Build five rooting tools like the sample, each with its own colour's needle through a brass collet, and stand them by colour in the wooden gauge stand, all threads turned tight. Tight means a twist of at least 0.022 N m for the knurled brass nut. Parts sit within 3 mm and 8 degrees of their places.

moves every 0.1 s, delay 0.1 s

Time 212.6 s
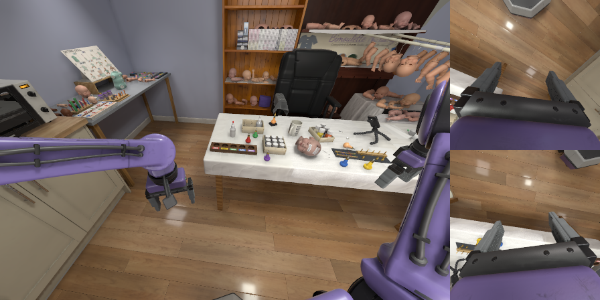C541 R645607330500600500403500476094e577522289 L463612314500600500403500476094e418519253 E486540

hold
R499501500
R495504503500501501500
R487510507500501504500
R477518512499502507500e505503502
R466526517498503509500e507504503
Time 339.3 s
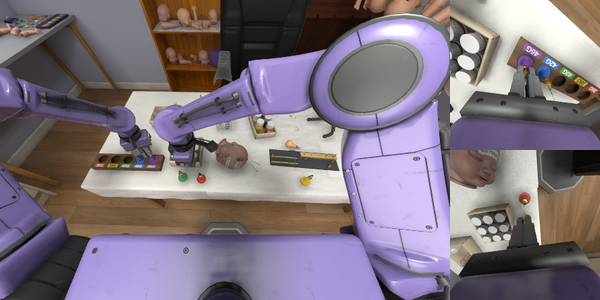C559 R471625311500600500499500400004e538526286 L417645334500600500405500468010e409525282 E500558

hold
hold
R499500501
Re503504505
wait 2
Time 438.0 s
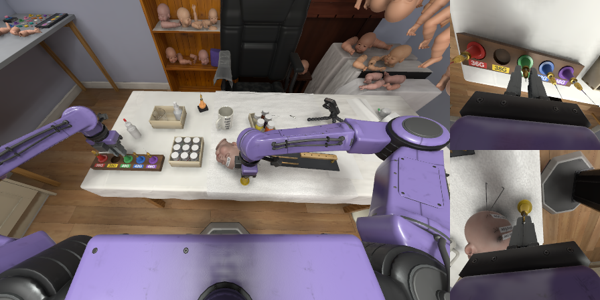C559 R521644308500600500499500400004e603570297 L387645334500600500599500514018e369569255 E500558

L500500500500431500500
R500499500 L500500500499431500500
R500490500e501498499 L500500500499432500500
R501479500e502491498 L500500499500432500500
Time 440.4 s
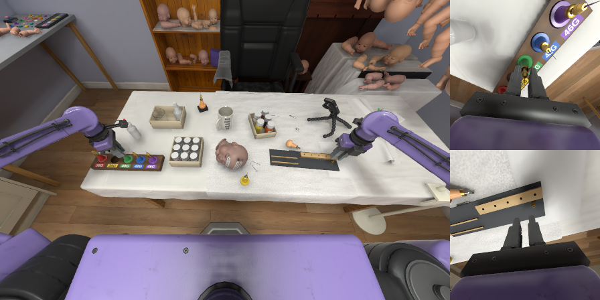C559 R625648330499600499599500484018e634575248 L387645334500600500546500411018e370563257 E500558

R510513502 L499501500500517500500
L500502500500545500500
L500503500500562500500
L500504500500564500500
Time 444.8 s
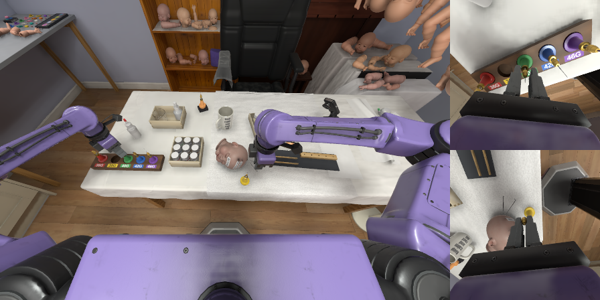C559 R527628309501600500493500400010e609564292 L388645334501600500580499440020e369569255 E500558

R479512496500510501500
R492510498
hold
hold
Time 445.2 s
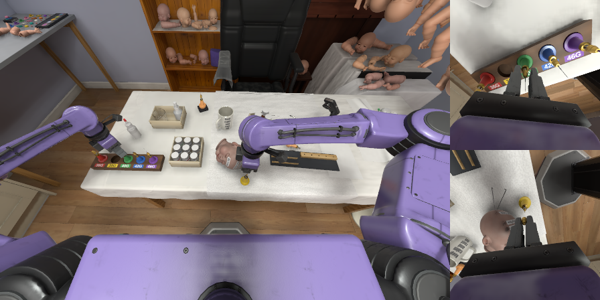C559 R522632308500600500485500401010e604564296 L388645334501600500580499440020e369569255 E500558

hold
hold
hold
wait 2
R500500499
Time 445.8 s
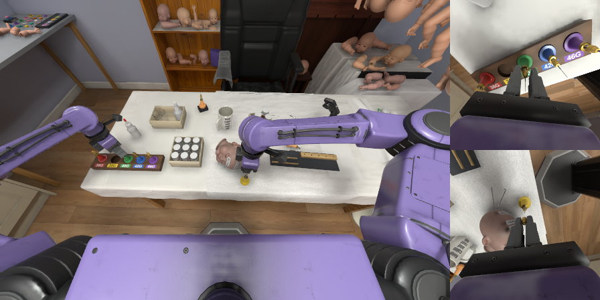C559 R522632308500600500485500401010e604565296 L388645334501600500580499440020e369569255 E500558

hold
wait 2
R500505500 L500500500500476500500
R500512499 L500500500500451500500
R500521499 L500500500500434501500
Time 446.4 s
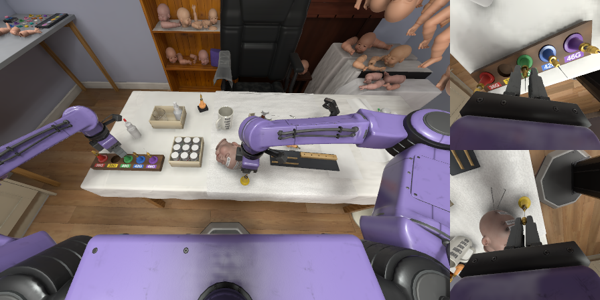C559 R522633308500600500485500401010e604565296 L388645334501600500588499453020e369569255 E500558

R500526500e497515503 L500500500500430501500
R501526500e498516502 L500500499500429500500e500499500
R501522500e499515501 L500500500500429500500
R500514500501500500500 L500500499500429500500
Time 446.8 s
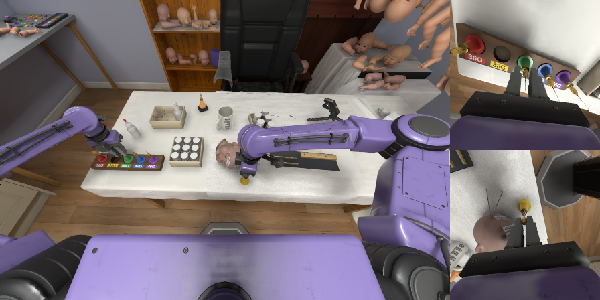C559 R522642308500600499485499401010e603571297 L387645334500600500593500537020e369569255 E500558

R500508500501500500510 L500500500499429500500
R500503499500500500506 L500499500500429500500
L500500500499429500500
R500500500 L500499500500429501500e500499501
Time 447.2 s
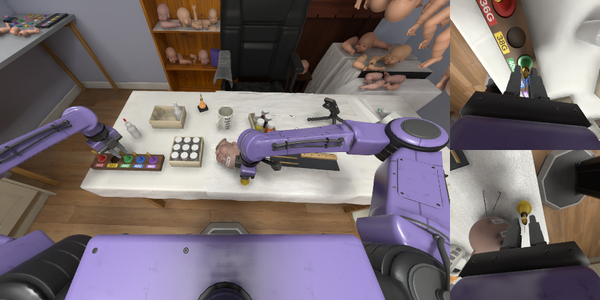C559 R522644308500600500485500401016e603572297 L387645334501600500531500595020e369568255 E500558

L500500500500433500500
L500500500500454500500
L500500500500477500500
hold
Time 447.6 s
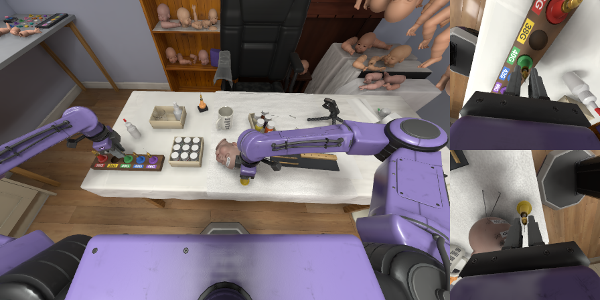C559 R522645308500600500485500401016e603572297 L387645334500600500461500592020e369568255 E500558

hold
hold
R502502500500516500500 L501500500500476500500
R504504500500532500500e503497498 L500500500500455500500
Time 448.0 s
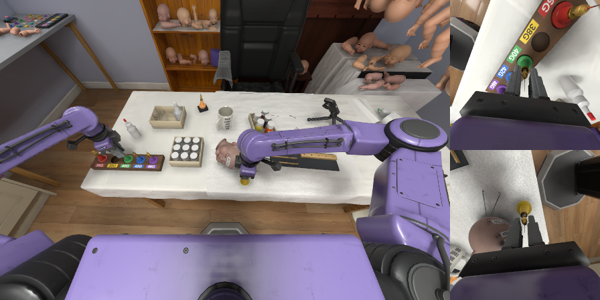C559 R522645308500600500484500401016e603571297 L387645334500600500458500591020e369568255 E500558

R505505500500544500500e503497498 L500500500500458500500
R505505500500544500500e503497498
R505503502500530500500
R505502503500515500500 L500500499500499500500
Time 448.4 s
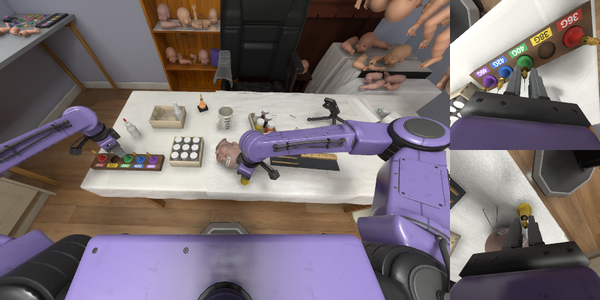C559 R523646308500600500439500421016e604570296 L387645334500600500424500565020e369567255 E500558

R503500503
R502500501500498500500 L501500500500504500480
R500500500500481500500 L501501500500524500500
R500500499500463500500e499508500 L500502500500548500500
